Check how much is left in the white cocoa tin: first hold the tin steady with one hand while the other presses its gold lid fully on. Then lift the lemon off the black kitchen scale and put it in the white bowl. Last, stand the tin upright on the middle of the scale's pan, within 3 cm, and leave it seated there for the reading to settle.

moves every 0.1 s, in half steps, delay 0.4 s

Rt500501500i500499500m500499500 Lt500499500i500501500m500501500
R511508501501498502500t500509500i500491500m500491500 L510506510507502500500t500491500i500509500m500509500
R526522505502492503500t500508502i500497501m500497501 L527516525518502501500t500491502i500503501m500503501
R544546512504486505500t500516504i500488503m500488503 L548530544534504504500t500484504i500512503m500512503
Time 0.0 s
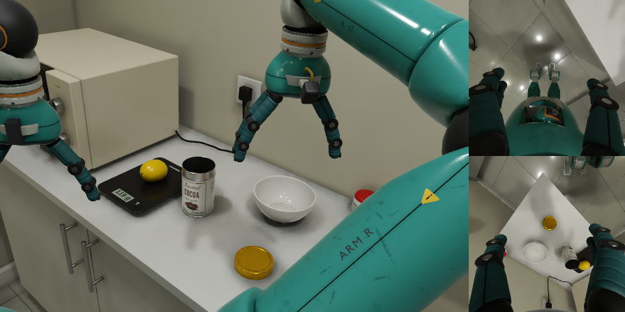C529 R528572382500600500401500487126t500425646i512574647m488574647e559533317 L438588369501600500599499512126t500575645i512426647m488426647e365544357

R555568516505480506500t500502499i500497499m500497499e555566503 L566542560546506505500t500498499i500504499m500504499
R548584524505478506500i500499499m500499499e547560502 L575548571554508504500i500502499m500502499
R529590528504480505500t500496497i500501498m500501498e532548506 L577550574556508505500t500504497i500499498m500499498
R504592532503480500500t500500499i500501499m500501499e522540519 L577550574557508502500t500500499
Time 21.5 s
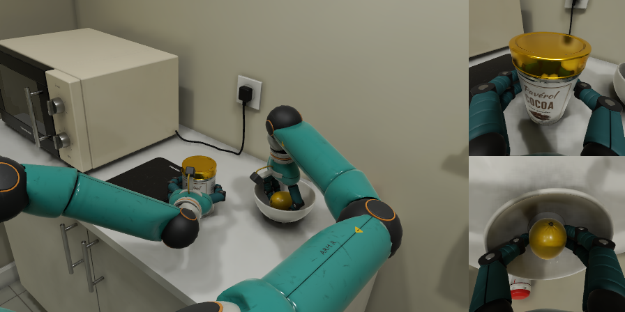C529 R539642445514597518444492583051t500465645i512533647m488533646e559594365 L489634446506526596600500494070t500545645i512458646m488458646e425584363

Ri500502500
hold
Rt500498500
hold
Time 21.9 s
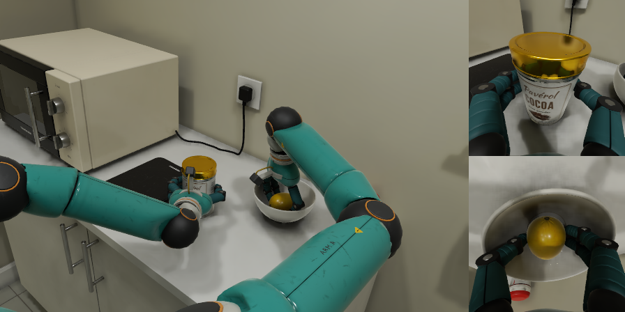C529 R539642445514597518444492583059t500462645i512538647m488537646e559594365 L489634446506526596600500494070t500545645i512458646m488458646e425584363

hold
R500486500t500495500i500502500m500502500 L500484500
R500468500 L497466502
R500438500t500497500 L481446517500494500500
R501416494t500501500 L460440530500490500500
R510412480 L441458545502486499500
R522420463t500497500i500505500m500505500 L430484556502486499500
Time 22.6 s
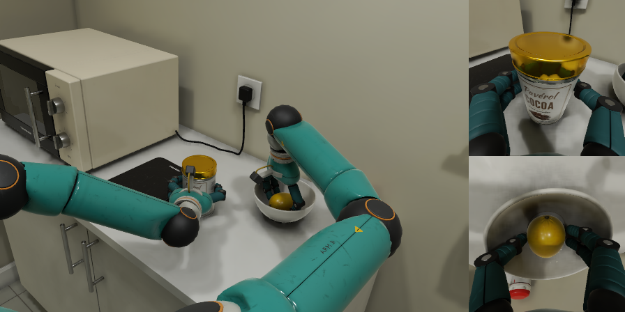C529 R539639445514597518444492583064t500458645i512539647m488539646e559593365 L489631446506526596600500494070t500545645i512458646m488458646e424582363

R535440443t500488500i500513500m500514500 L425500560500486500500
R541458428t500480500i500521500m500521500 L425498560501488502500
R545468420t500475500i500522500m500521500 L430502553500488500500
R545470420t500480501i500523500m500522500e548476425 L438508547500488500500
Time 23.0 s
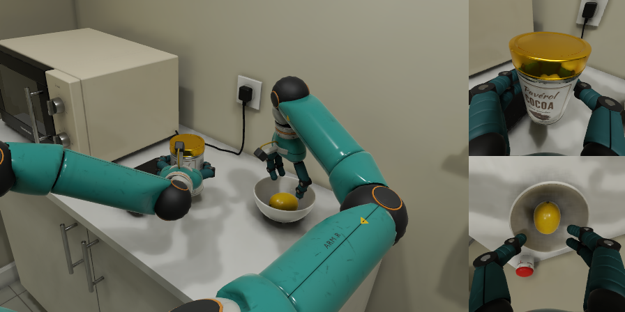C529 R542622441514597518444492583065t500458645i512540647m488540646e561586363 L477623455497526597600499503070t500545645i512458646m488458646e419578365

R540472427i500515499e540474427 L456520534
R534478439t500494500 L473530521
R524482456t500497499m500502500 L487528510
R515490473 L497518502
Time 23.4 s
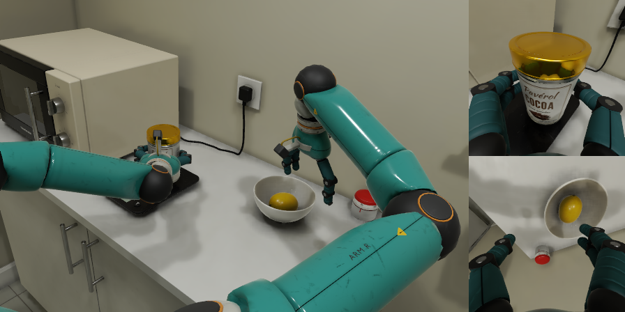C529 R551614425514597519444492583117t500432646i512566647m488566647e572579348 L462624467488526596599500512070t500545645i512458646m488458646e414582368

R507496487 L502508499
hold
Rt500499500
hold
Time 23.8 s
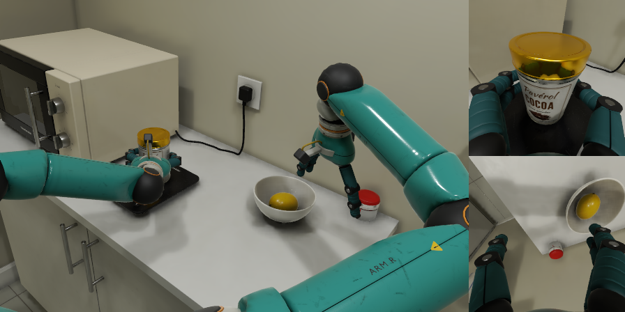C529 R557610415514597518444492583126t500426646i512574646m488574647e576572337 L458629470488526596599500513070t500545645i512458646m488458646e414586368

L500498500
hold
hold
hold
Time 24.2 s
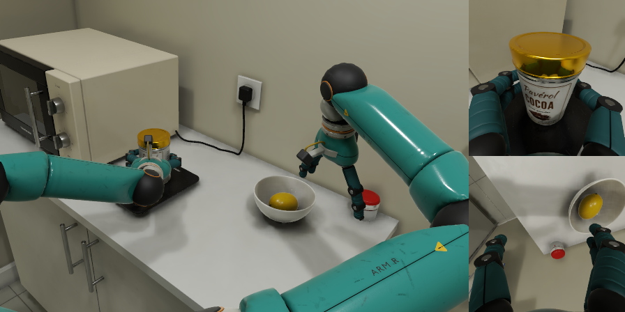C529 R557610414513597518445493583126t500425645i512574646m488574647e576572336 L458629470488525596599500513070t500545645i512458646m488458646e414586368

hold
hold
hold
hold
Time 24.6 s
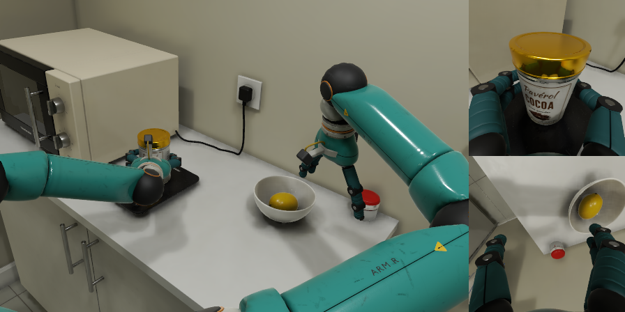C529 R557610414513597518445493583126t500425646i512574646m488574647e576572337 L458629470488526596599500513070t500545645i512458646m488458646e414586368

Lt500465492i500529495m500528494
L500500500t500482498i500514499m500514498
Lt500501500i500500501m500500501
Lt500502500i500499500m500499500
